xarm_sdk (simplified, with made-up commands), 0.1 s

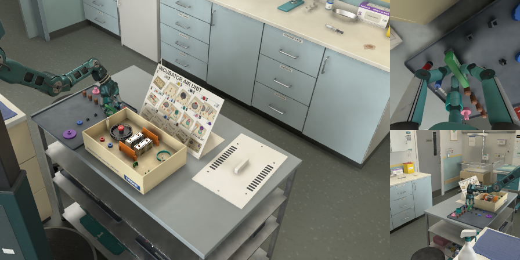R 530 -278 55, 0 0 -100, 10 99 0, 18, tips 0 -16 153, 18 10 153, -13 7 153. Base. Camera -1070 -787 1308, 76 4 -65, 9 -100 4
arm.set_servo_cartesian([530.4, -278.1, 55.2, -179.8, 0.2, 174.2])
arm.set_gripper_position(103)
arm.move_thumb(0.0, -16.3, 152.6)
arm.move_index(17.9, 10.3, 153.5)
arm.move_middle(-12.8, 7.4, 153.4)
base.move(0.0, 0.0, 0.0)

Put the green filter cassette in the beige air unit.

arm.set_servo_cartesian([530.5, -278.2, 69.0, -179.8, 0.2, 174.2])
arm.set_gripper_position(15)
arm.move_thumb(0.0, -14.8, 151.9)
arm.move_index(14.0, 7.6, 151.5)
arm.move_middle(-7.9, 4.4, 151.9)
base.move(-0.1, 0.0, 0.0)
